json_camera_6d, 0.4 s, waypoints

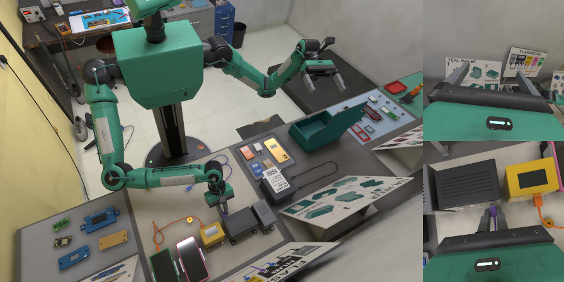R 50 302 937, 20 88 43, -90 34 -26, 15. L 416 -189 804, 14 88 -46, -98 7 -16, 110. Base. Camera 1816, 2 -57 -82
{"right": {"position": [0.050, 0.302, 0.937], "rotation": [0.377, 0.331, -0.865, -0.903, 0.337, -0.265], "gripper": 0.015}, "left": {"position": [0.416, -0.189, 0.804], "rotation": [0.111, -0.475, -0.873, -0.984, 0.069, -0.162], "gripper": 0.110}, "base": [0.000, 0.000, 0.000]}

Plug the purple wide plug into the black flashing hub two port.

{"right": {"position": [0.055, 0.311, 0.931], "rotation": [0.376, 0.325, -0.868, -0.903, 0.337, -0.265], "gripper": 0.000}, "left": {"position": [0.416, -0.189, 0.804], "rotation": [0.110, -0.475, -0.873, -0.984, 0.069, -0.161], "gripper": 0.110}, "base": [0.000, 0.000, 0.000]}
